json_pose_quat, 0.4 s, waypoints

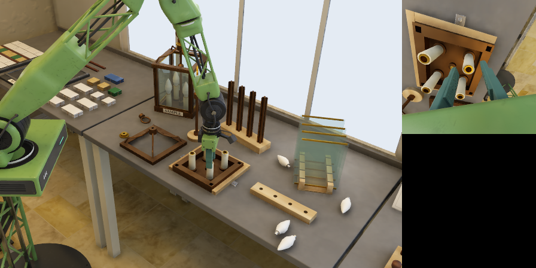R 732 77 83, 1 1 -100, -20 -98 -1, 47. Base. Camera 668 -1189 1029, 2 84 -54, 100 -1 2
{"arm": {"position": [0.732, 0.077, 0.083], "rotation": [0.005, -0.995, 0.103, -0.005], "gripper": 0.047}, "base": [0.000, 0.000, 0.000]}

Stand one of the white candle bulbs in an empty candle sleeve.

{"arm": {"position": [0.793, 0.047, 0.103], "rotation": [0.037, -0.964, 0.264, 0.001], "gripper": 0.049}}
